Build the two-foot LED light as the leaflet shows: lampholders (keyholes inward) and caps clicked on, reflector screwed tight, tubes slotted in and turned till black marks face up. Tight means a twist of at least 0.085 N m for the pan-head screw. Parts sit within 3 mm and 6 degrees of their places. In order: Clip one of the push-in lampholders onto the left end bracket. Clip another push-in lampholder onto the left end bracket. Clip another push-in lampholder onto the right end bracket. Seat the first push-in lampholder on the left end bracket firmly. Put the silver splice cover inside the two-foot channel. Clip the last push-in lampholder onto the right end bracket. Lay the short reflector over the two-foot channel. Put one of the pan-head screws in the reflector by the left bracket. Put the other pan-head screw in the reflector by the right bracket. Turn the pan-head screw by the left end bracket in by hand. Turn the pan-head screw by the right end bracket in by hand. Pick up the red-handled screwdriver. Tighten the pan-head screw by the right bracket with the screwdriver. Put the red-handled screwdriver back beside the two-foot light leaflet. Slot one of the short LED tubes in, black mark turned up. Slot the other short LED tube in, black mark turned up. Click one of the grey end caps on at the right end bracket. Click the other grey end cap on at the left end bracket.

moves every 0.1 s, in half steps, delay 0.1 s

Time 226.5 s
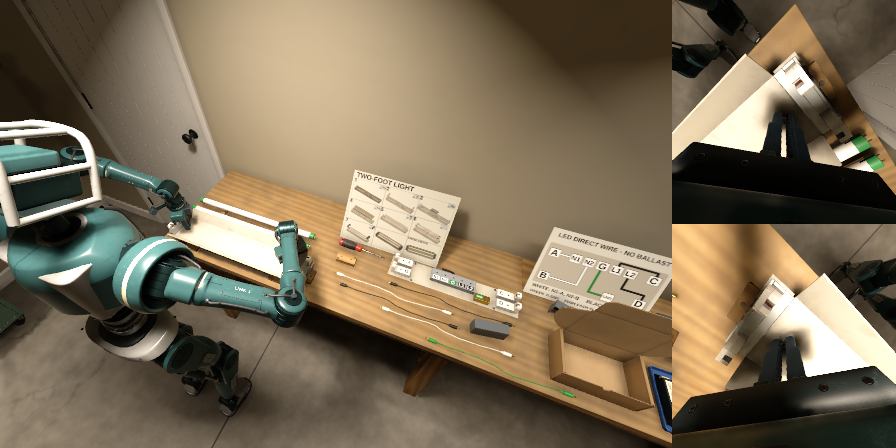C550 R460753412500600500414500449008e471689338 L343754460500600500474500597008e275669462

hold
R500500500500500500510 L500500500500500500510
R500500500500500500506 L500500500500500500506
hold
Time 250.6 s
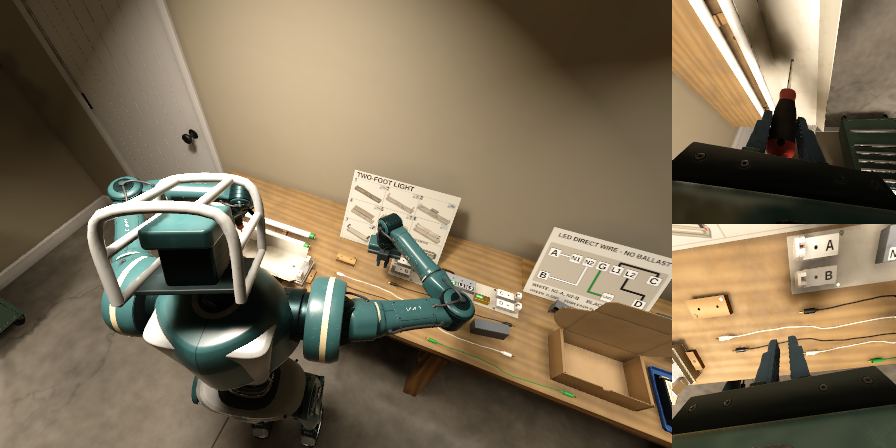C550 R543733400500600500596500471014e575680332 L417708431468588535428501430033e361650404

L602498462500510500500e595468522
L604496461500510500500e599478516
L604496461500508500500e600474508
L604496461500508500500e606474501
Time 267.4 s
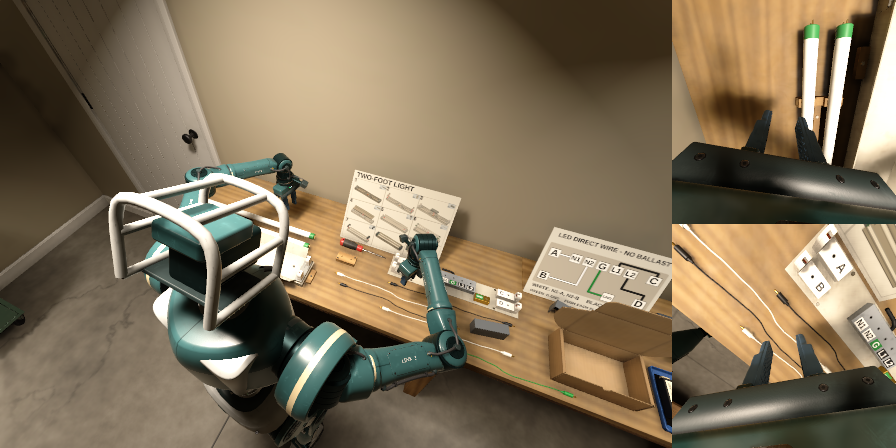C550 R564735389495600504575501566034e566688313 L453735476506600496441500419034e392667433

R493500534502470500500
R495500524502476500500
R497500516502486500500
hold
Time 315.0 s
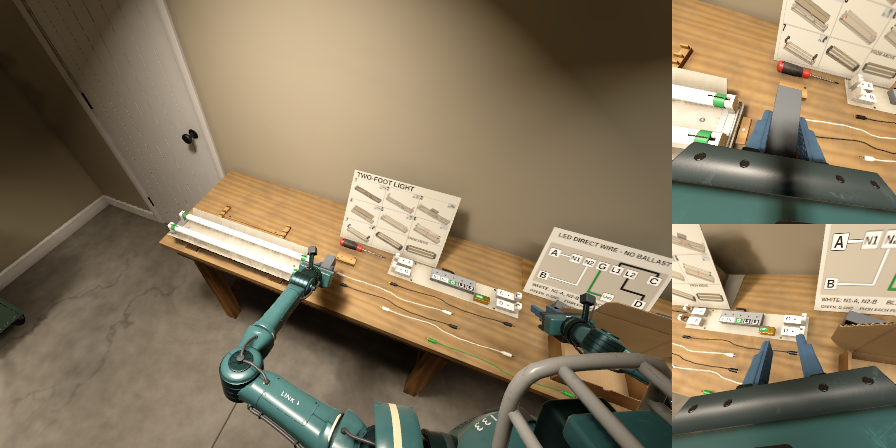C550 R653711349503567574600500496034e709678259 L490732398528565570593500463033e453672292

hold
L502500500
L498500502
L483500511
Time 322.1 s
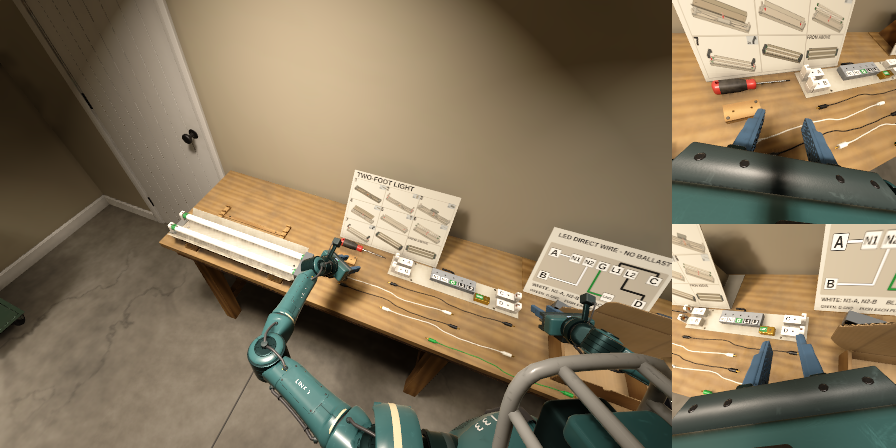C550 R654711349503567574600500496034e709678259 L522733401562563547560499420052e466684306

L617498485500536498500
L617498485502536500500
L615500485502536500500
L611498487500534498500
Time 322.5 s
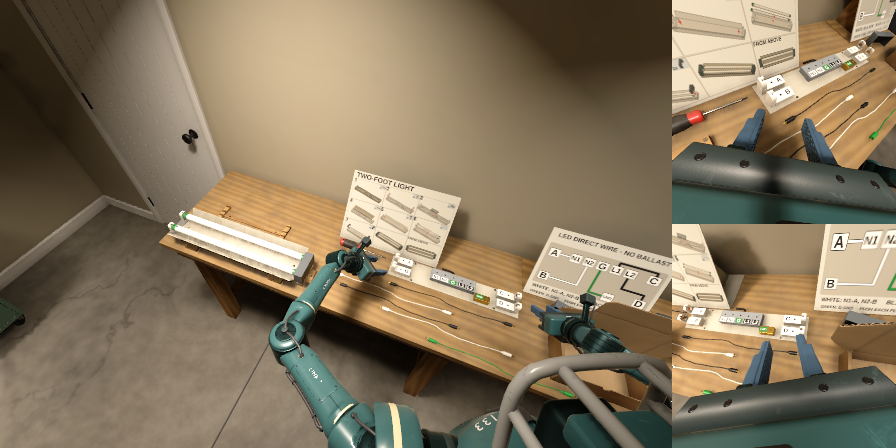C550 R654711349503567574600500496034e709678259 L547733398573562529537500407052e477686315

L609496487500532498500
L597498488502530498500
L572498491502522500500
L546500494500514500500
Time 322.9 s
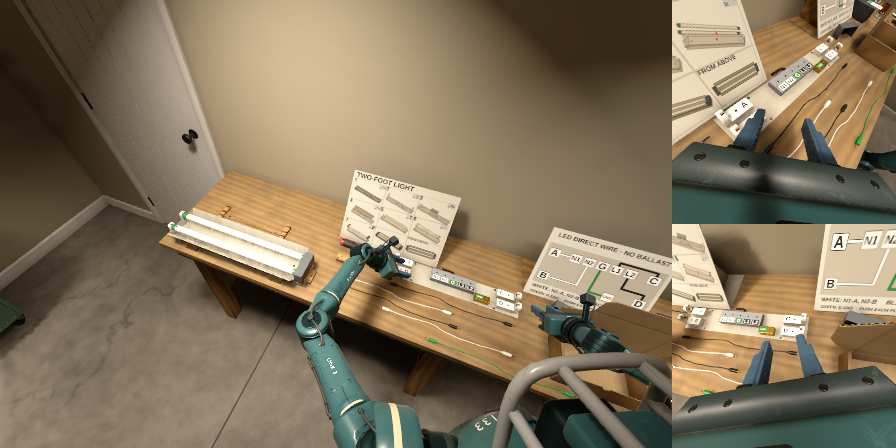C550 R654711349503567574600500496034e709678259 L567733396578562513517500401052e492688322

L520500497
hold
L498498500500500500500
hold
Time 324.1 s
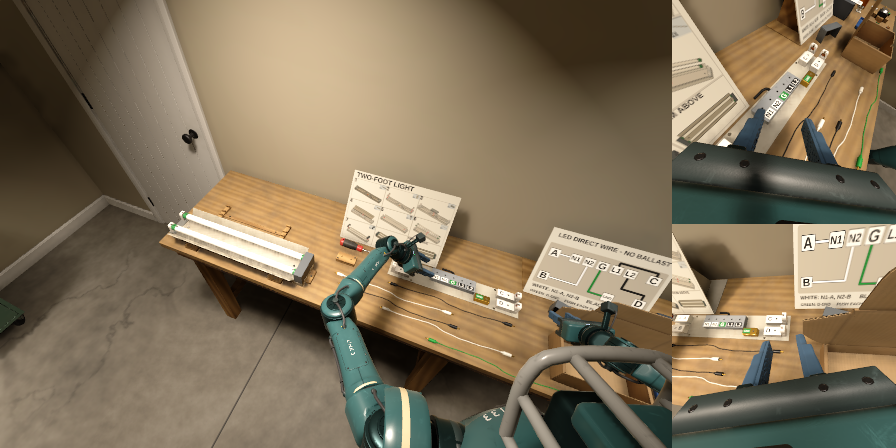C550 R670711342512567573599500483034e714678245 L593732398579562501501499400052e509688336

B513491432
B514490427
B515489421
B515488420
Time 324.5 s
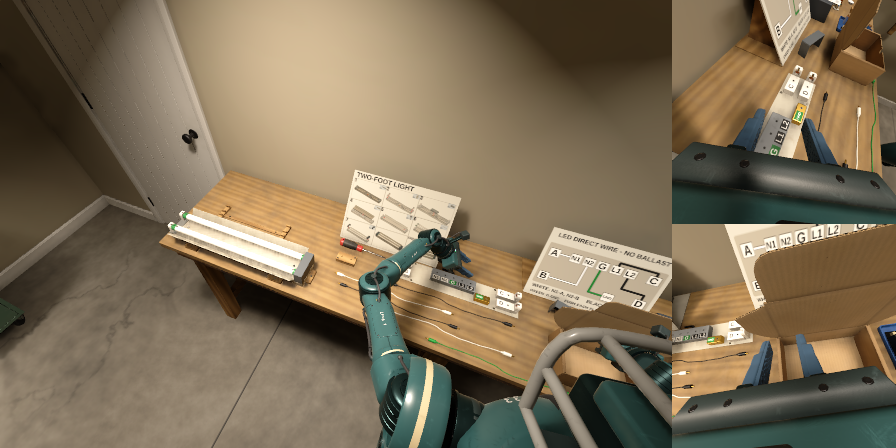C550 R696711324528567569593500462034e717678221 L632733396577562484480499402052e537688354

B515488420
B515489422
B515490424
B514491430
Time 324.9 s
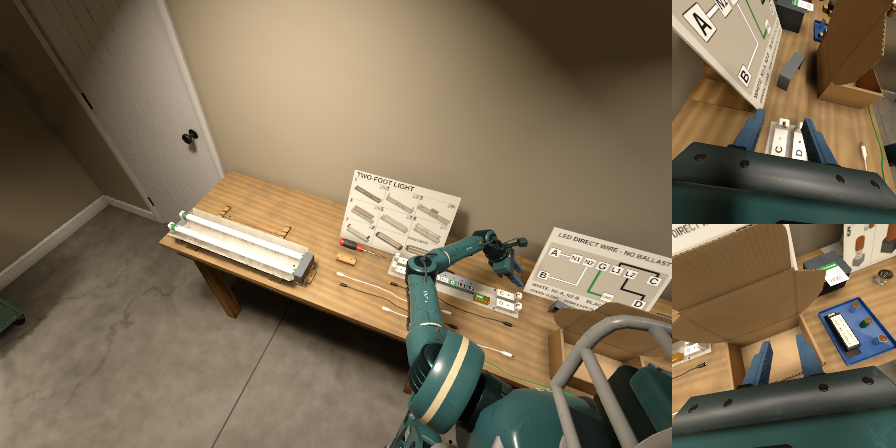C550 R719711300543567561581500442034e716678194 L674733384571562466458499409052e571688365

B512491437
B510492446
B509494455
B507495464
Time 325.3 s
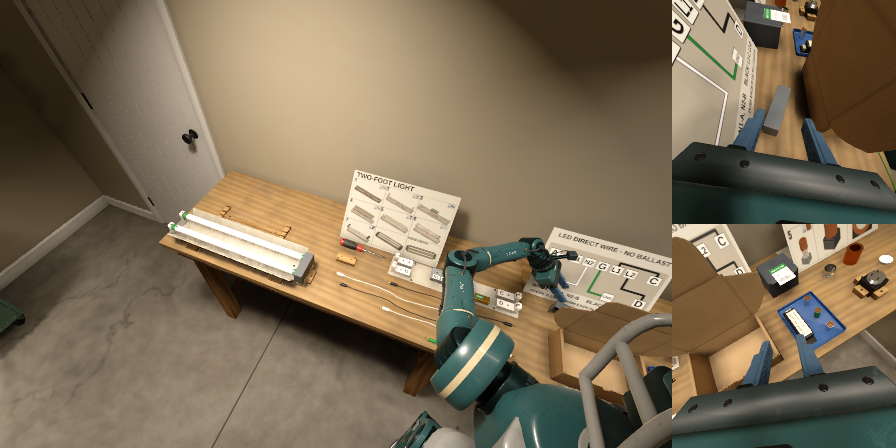C550 R731711279552567553571500429034e711678176 L701733370564562455443499418052e596688368

B505497475
B502498487
hold
hold
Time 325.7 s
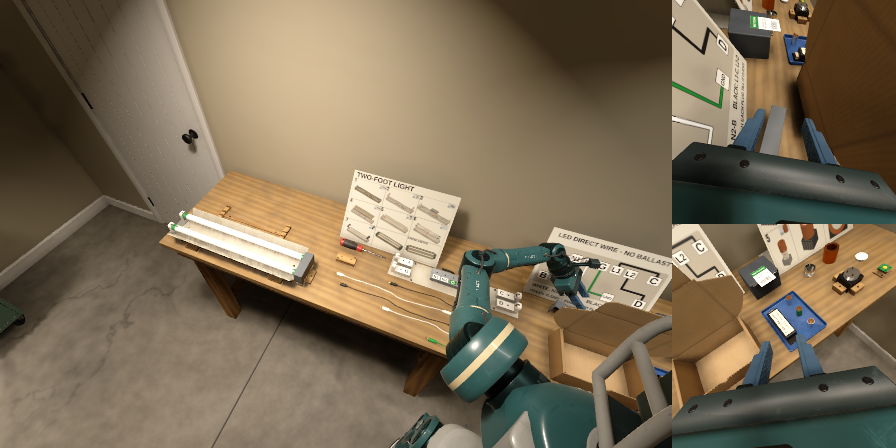C550 R734711273555567550567500426034e709678170 L708733365562562452439499421052e604688368

hold
hold
hold
L506522500500502500500
L510542502
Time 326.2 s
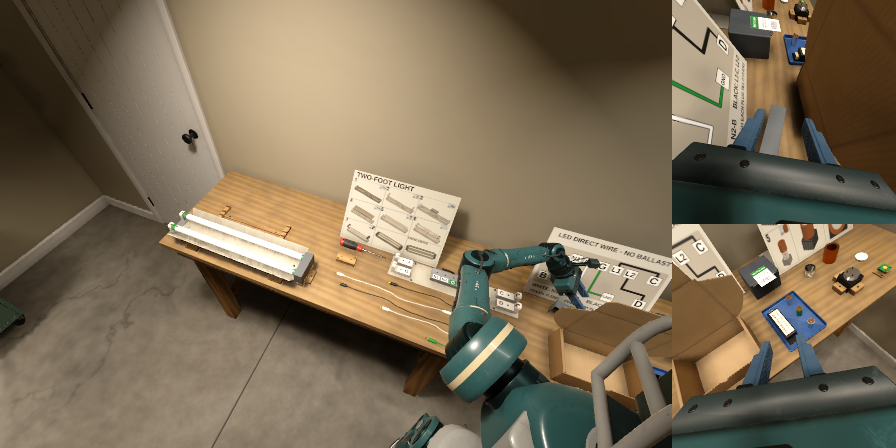C550 R734711273555567550567500426034e709678171 L708733366562562452439500421052e605688368

L512548501500504498500
L510540502
L506522500
hold
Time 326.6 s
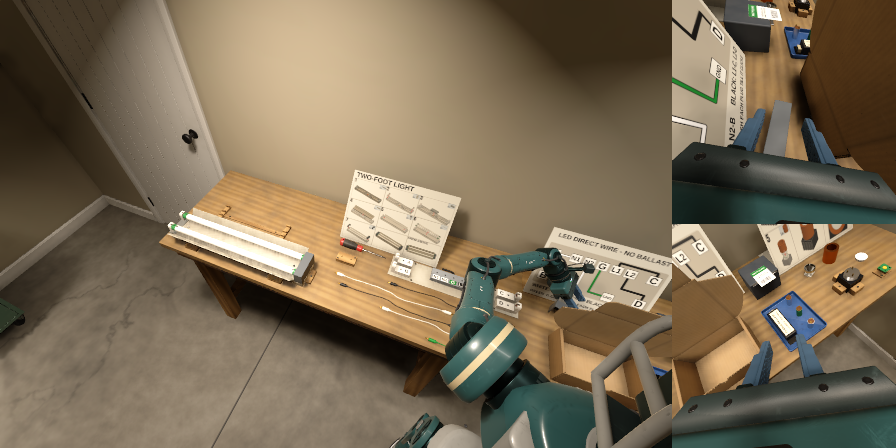C550 R734711273555567550567500426034e709678171 L710742366562561451437500422052e610692364

hold
hold
L504518498
L508538494500502500500
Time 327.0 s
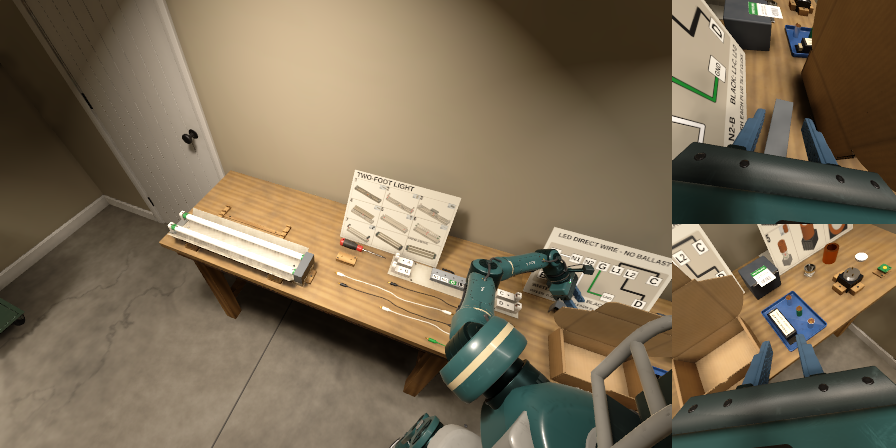C550 R734711273555567550567500426034e709678171 L711743366562561451438500422052e610692363

L511548488
L510546490
L506540494
L504530498
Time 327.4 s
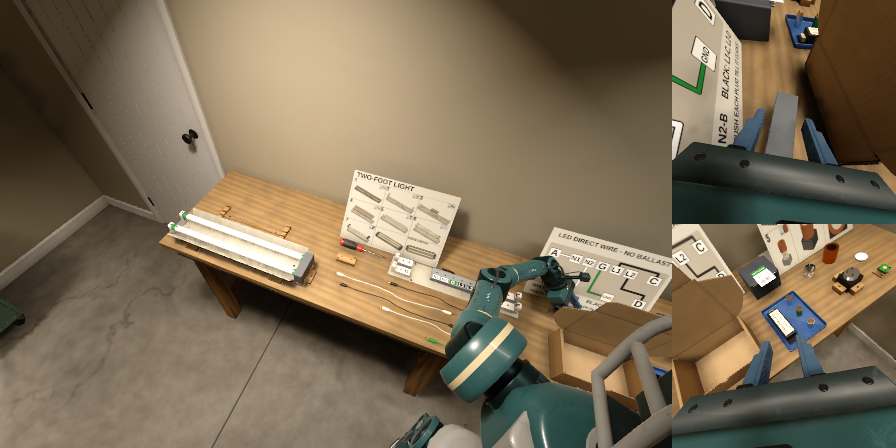C550 R734711273555567550567500426034e709678171 L712753364561561450437500423052e617696357

L502514500
hold
L500500500
L500502500500500500460
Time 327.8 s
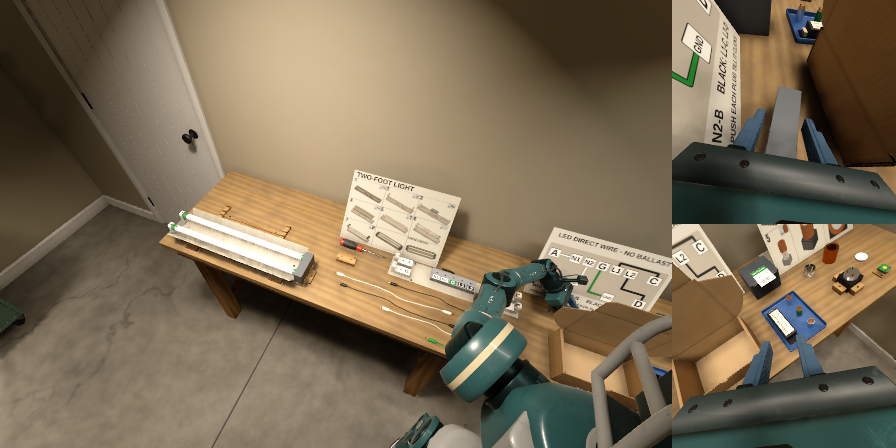C550 R734711273555567550567500426034e709678171 L713755364561561450437500423052e618696355

L500500500500500500460
L500500500500500500460
L500500502500500500462
hold
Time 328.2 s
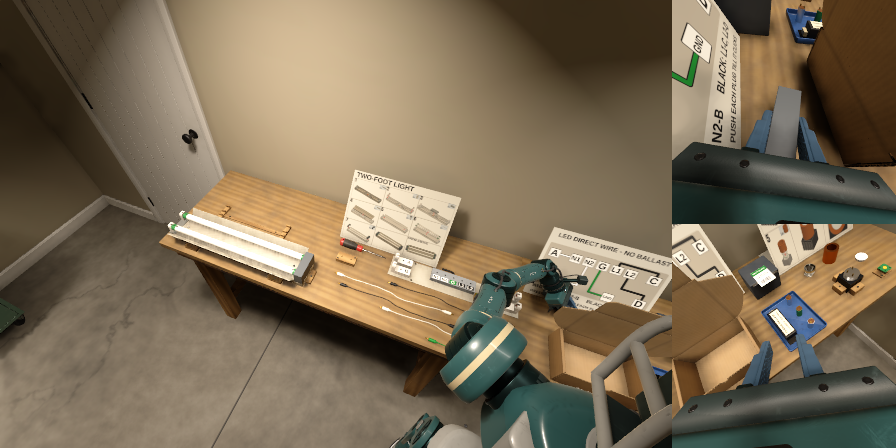C550 R734711273555567550567500426034e709678171 L713755364561561450437500423033e618696355

hold
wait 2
L500480500
L500456500
L500430500
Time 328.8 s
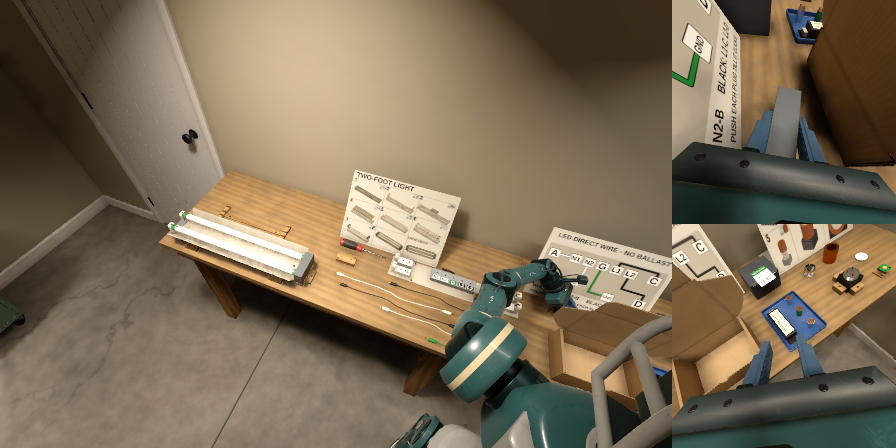C550 R734711273555567550567500426034e709678171 L713752364561561450437500423033e616695358

L498414498
L498408500
L498406500
L500412500
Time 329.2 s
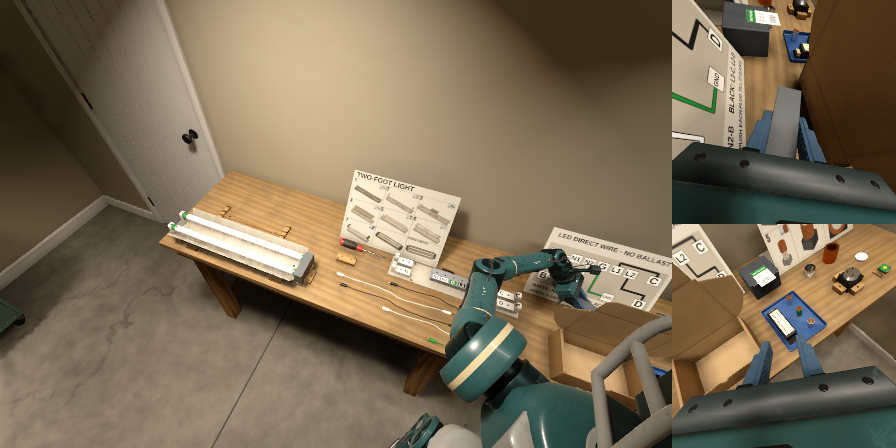C550 R734711273555567550567500426034e709678171 L713734364561561450437500422033e609688366

L500422500500502500500
L500438498
L500460500
L500480500
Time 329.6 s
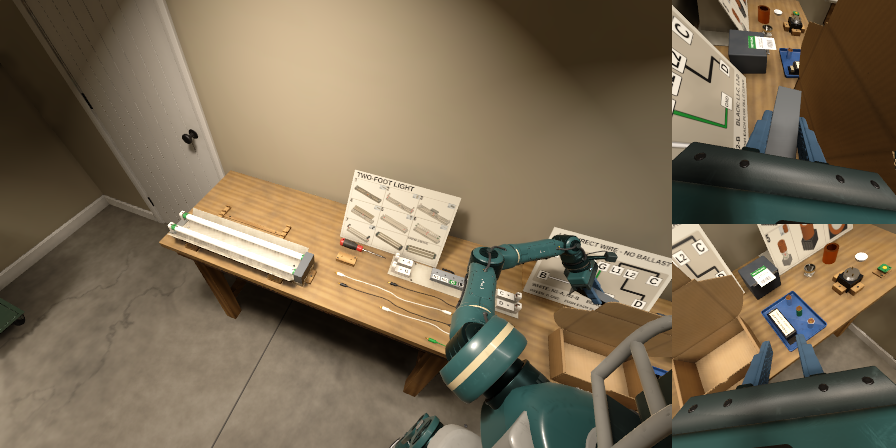C550 R734711273555567550567500426034e709678171 L713719364561561450436500423033e608682368

L500492500500500500500
hold
hold
hold
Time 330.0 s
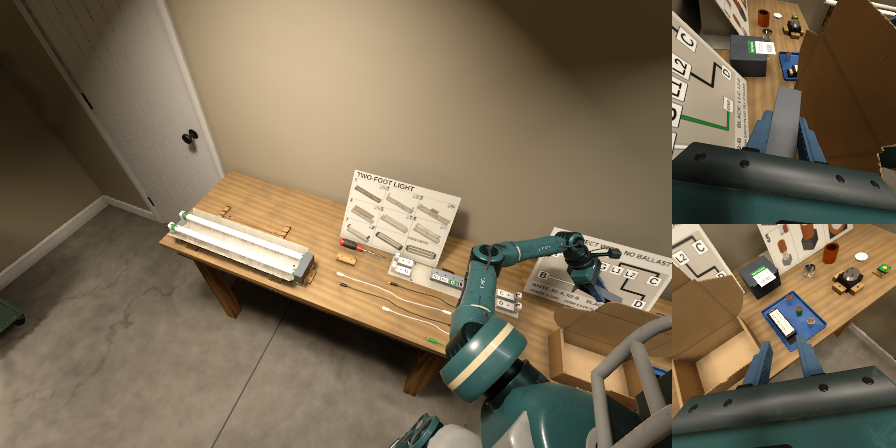C550 R734711273555567550567500426034e709678171 L713718364561561450437500423033e608681369

B499501501
B499503502
B498505503
B498508505
B497510507
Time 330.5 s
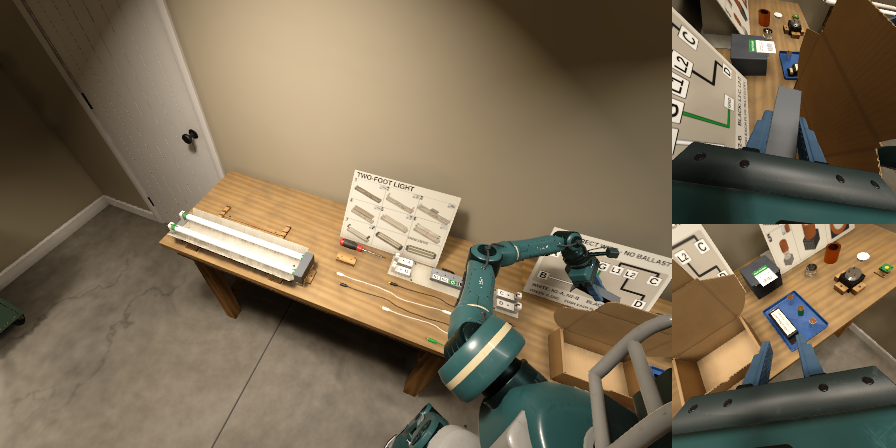C550 R732711275555567550568500426034e708678173 L710718365561561450437500422033e605681370

B496512508
B495514509
B495516510
B494518511
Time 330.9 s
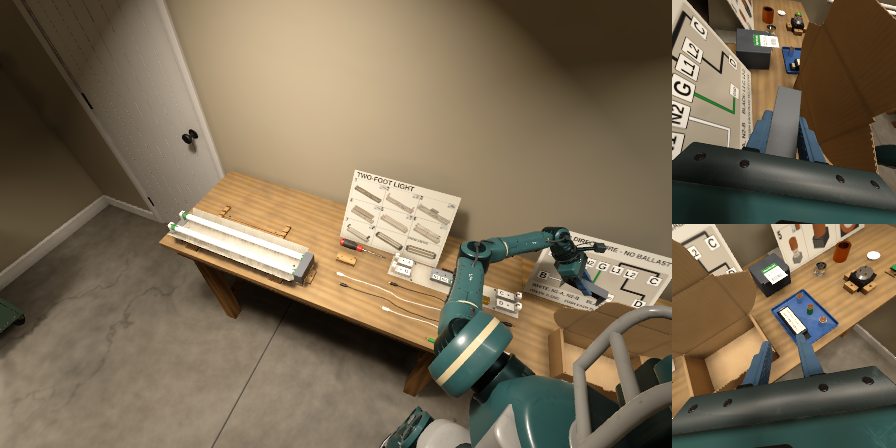C550 R727711281553567552570500428034e705678179 L703718371563561452439500421033e597681373

B493519513
B493521514
B492523515
B491526516
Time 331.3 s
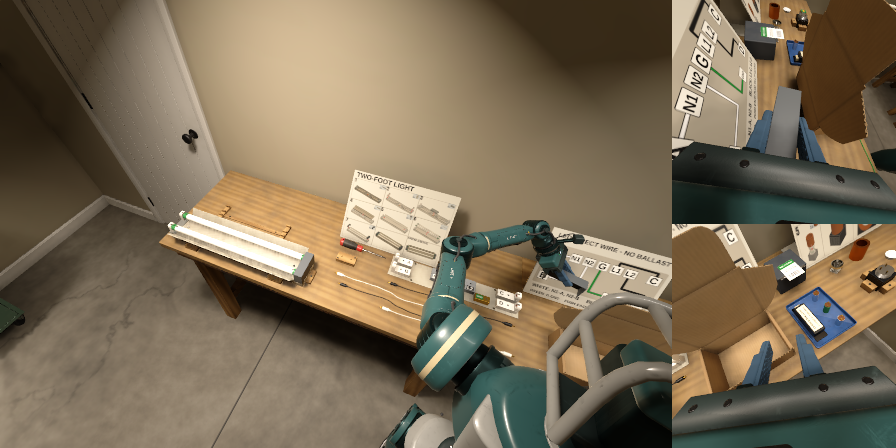C550 R718711291551567554572500431034e699678188 L690718380564561454442500418033e584681378

B491527518
B490529519
B490530519
B489532520
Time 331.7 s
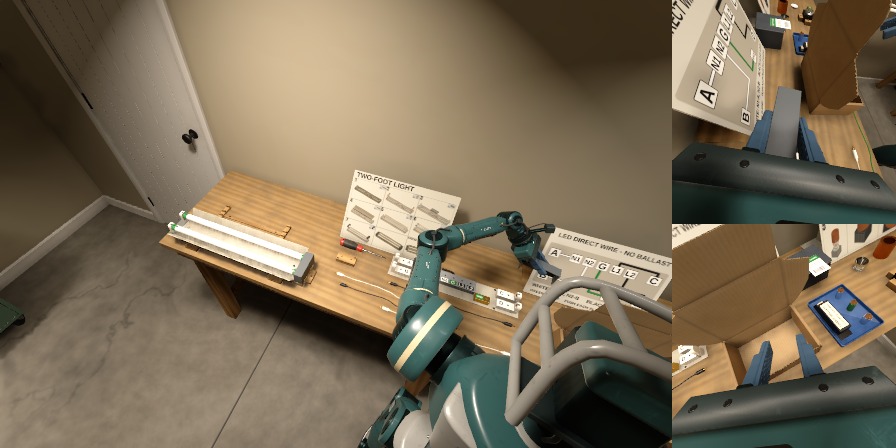C550 R705711304548567556576500435034e692678201 L673718391567561458447500415033e566681384

B489533522
B488534523
B487535523
B487536523
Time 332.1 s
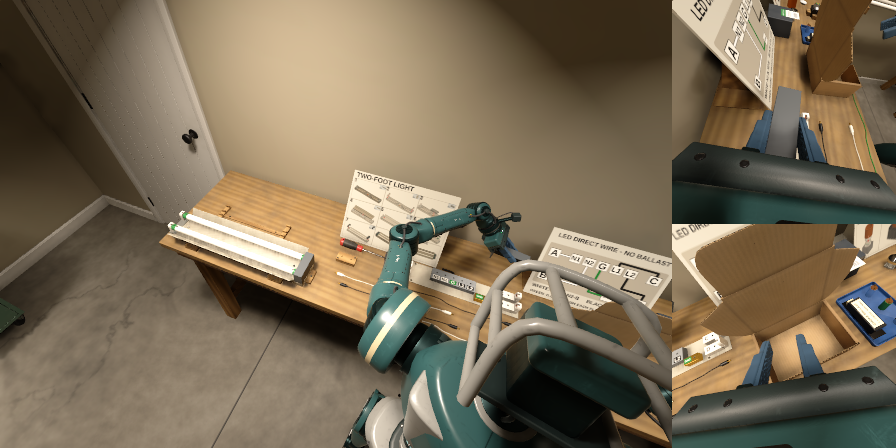C550 R688711319545567559580500440034e681678215 L650718404569561462452500412033e544681389

B487537524
B487539525
B487539525
B486540526
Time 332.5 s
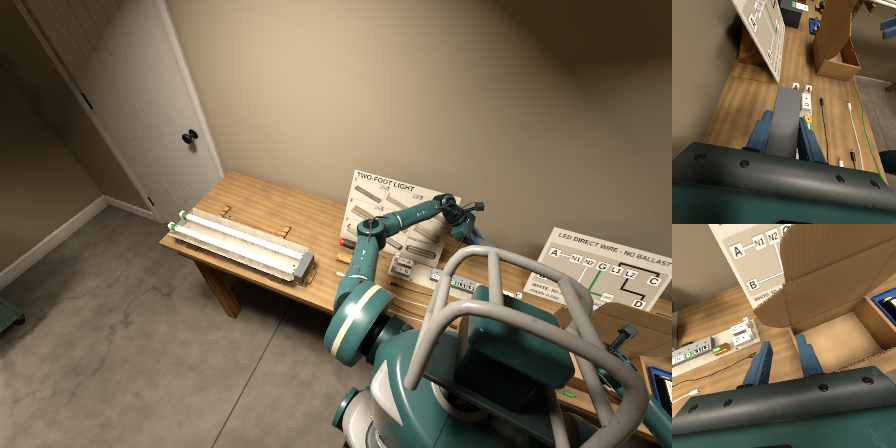C550 R669711334540567562584500446034e669678230 L625718416572561467459500409033e519681394

B486540526
B485540526
B485541527
B485541527
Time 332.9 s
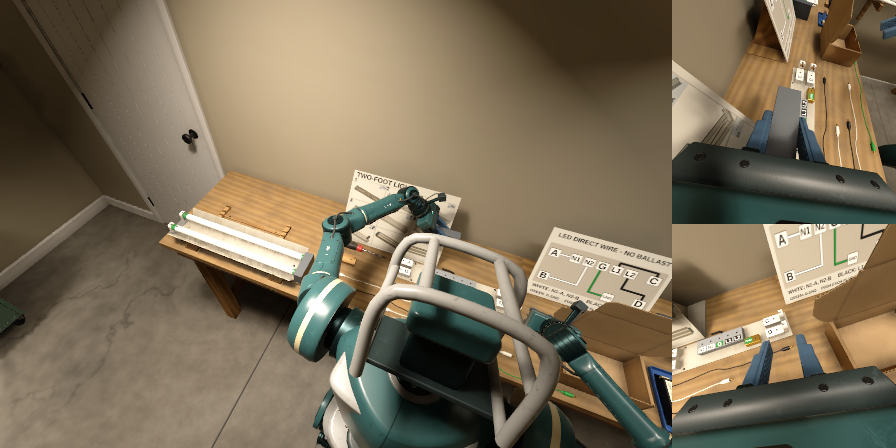C550 R646711348535567565588500452034e655678245 L596718427574561473466500406033e492681396

B486542527
B486542527
B486541527
B485540527
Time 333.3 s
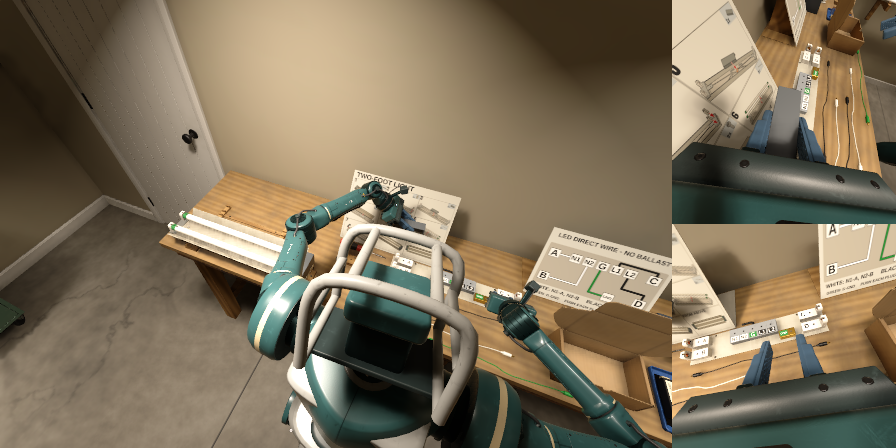C550 R622711362530567568591500460034e639678259 L566718436576561479473500404033e465681397

B485540526
B486540525
B487540526
B487538525
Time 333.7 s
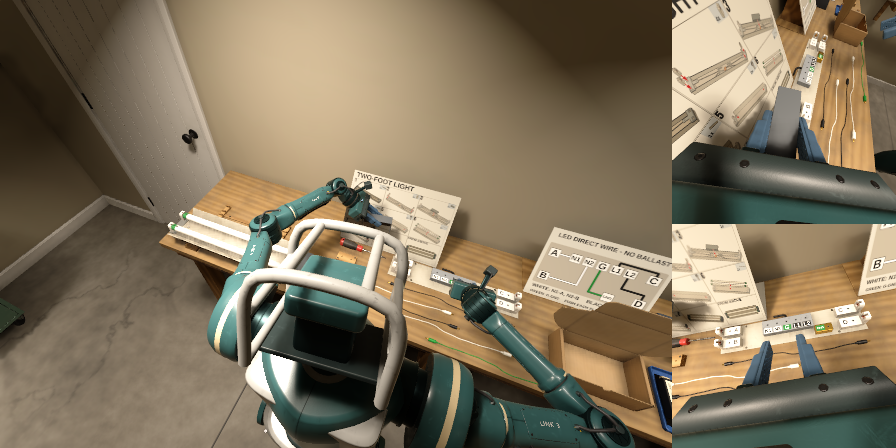C550 R598711372525567570594500467034e622678272 L536718442578561485481500402033e438681396

B487537525
B487537524
B487536523
B488535522
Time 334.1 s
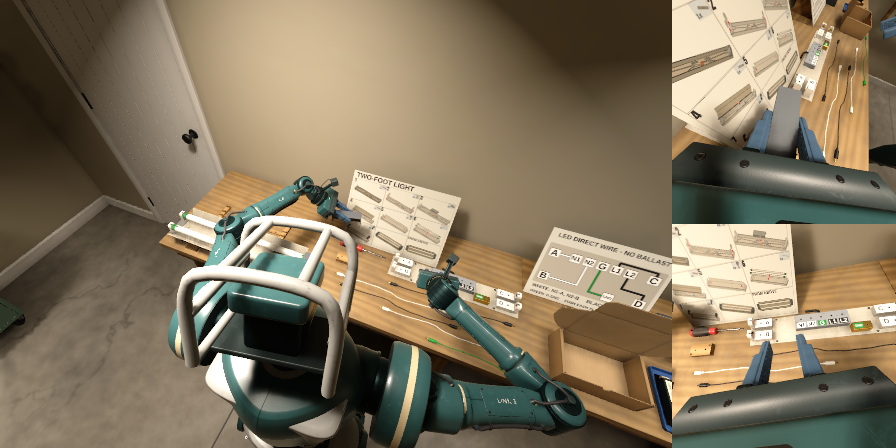C550 R574711381519567572597500474034e606678282 L507718445578561491488500401033e413681392

B489533521
B489532521
B489530520
B490529519
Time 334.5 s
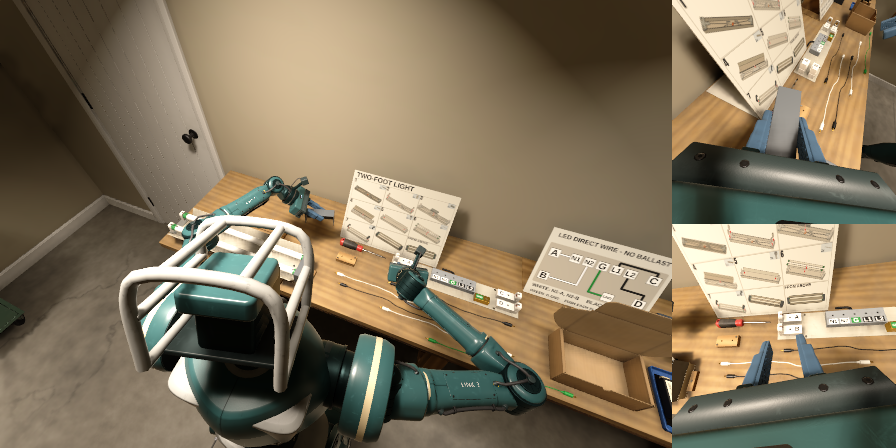C550 R553711387515567573598500480034e592678290 L482718447579561496495500400033e393681388

B491527518
B491526517
B492524516
B492522514
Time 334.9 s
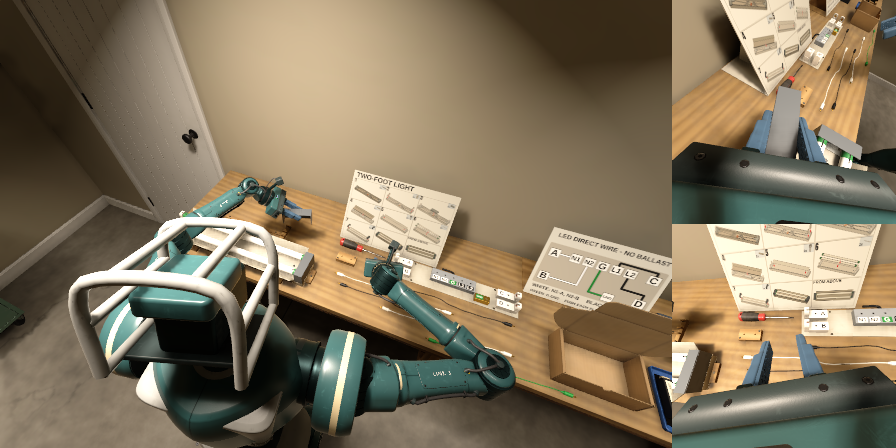C550 R535711391511567573599500485034e580678296 L461718447579561500500500400033e376681384

B493520513
B494519512
B495517511
B495515509
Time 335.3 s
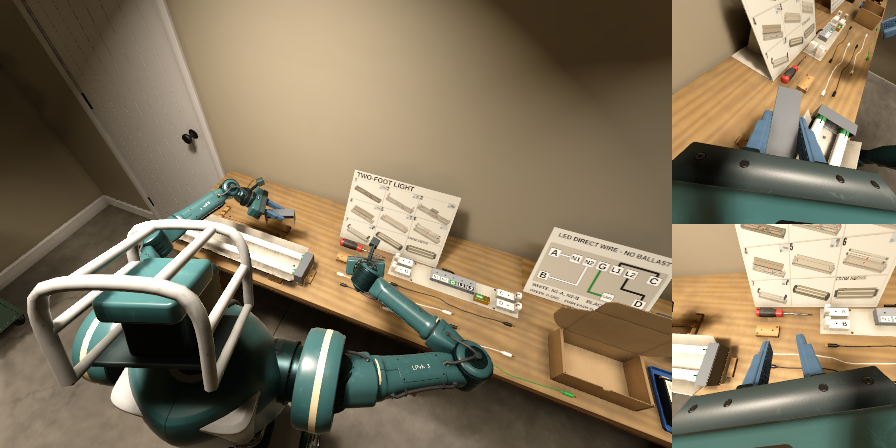C550 R523711393508567574599500489034e571678300 L446718446579561503504500400033e364681380

B496512508
B496510507
B497508505
B498506504
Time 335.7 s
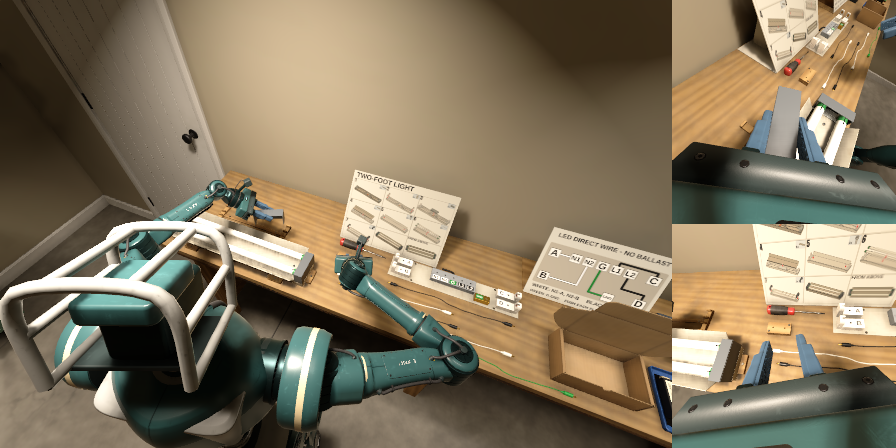C550 R515711394506567574600500491034e566678302 L438718446579561505506500400033e357681378

B499504502
hold
hold
hold
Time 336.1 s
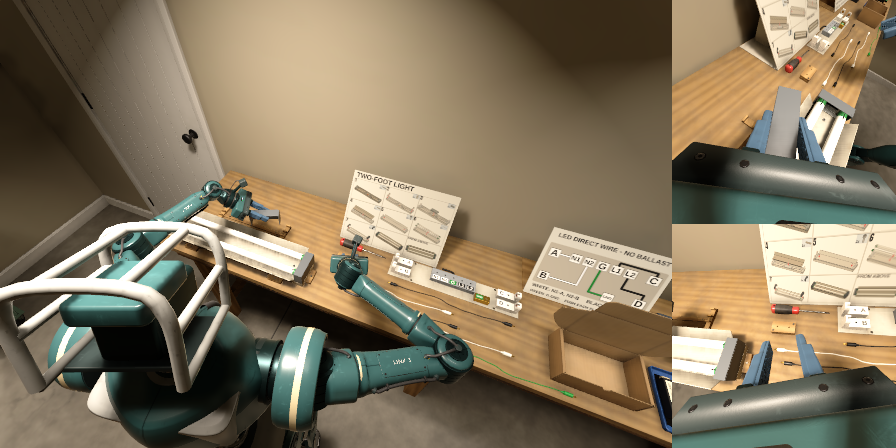C550 R513711394506567574600500492034e565678302 L435718446579561505506500400033e356681377

L476502505500490500500
L448506510500480500500
L421510515500470500500
L409512518500464500500
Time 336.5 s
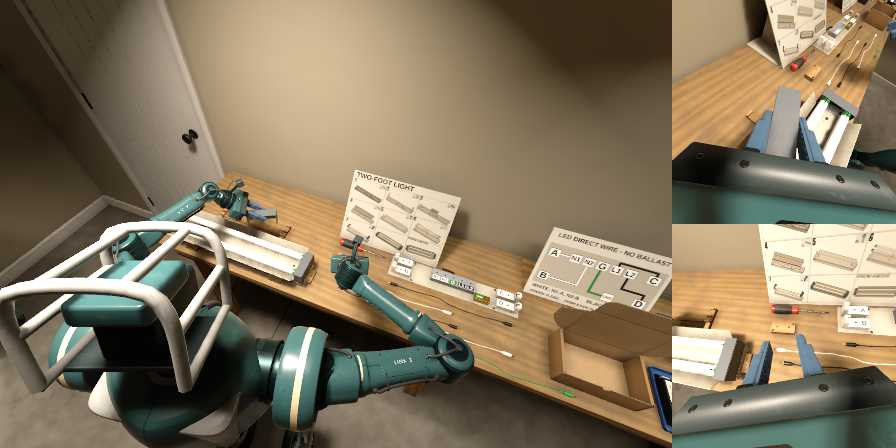C550 R513711394506567574600500492034e565678302 L428718447578561513516500401033e347682374

L401512520498462500500
L401512518498462500500
L399512518500462500500
L399512518500462500500
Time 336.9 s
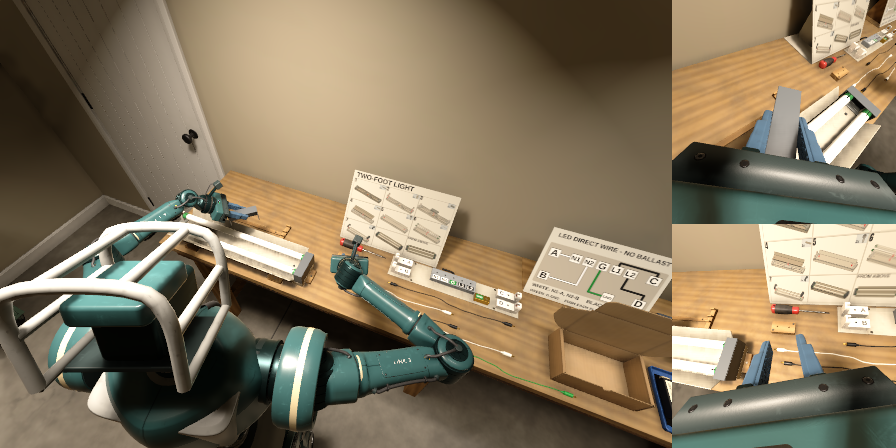C550 R513711394506567574600500492034e565678302 L407721451571562534543500410033e331681365

L399510520500462500500
L401512518500462500500
L399514518500460502500
L399512518500460502500
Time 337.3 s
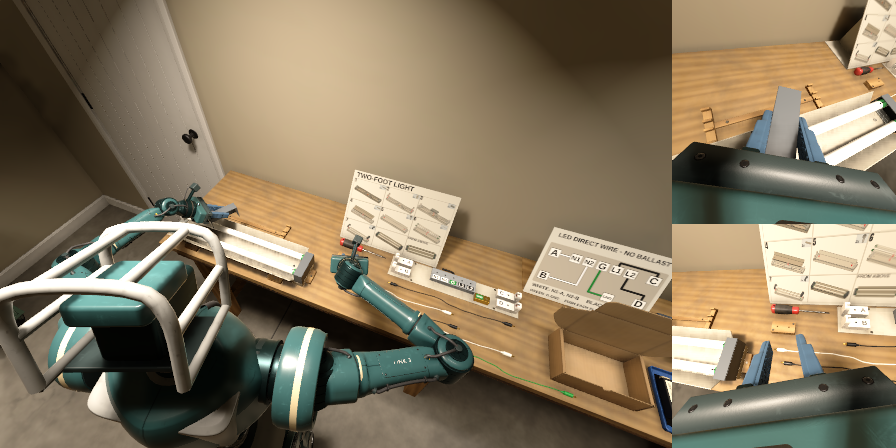C550 R513711394506567574600500492034e565678302 L386723455559561553567500425033e322679357

L397510518500462500500
L397512518500462500500e475482475
L399518516500462500500
L407522514500464500500
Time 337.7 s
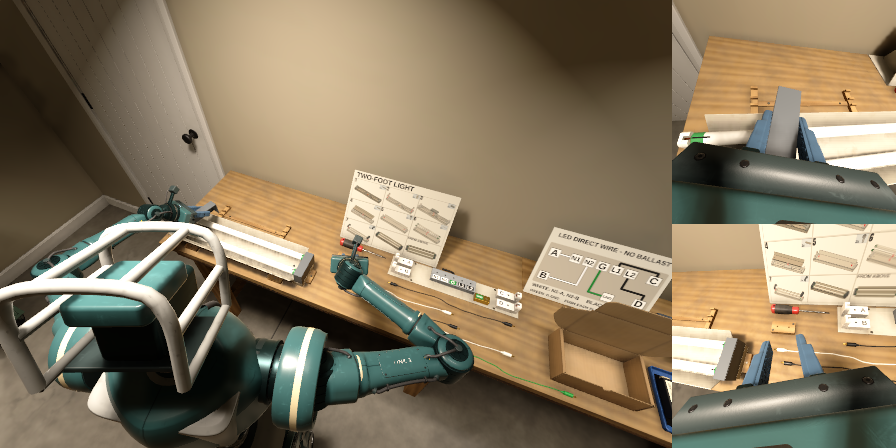C550 R513711394506567574600500492034e565678302 L364726458542561567585500447033e316676352

L428528509498474502500
L454528508500482502500
L478520505
L494508502
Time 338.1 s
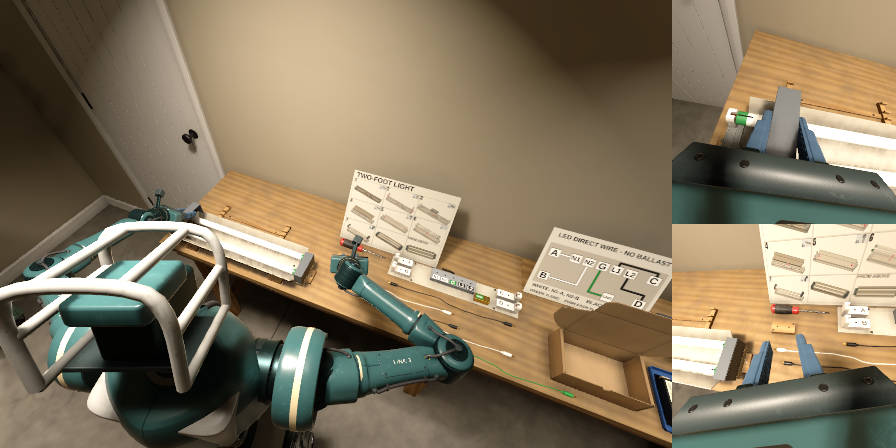C550 R513711394506567574600500492034e565678302 L350731460529562573593500463033e315676351

hold
hold
L476498507
L447500518500500498500
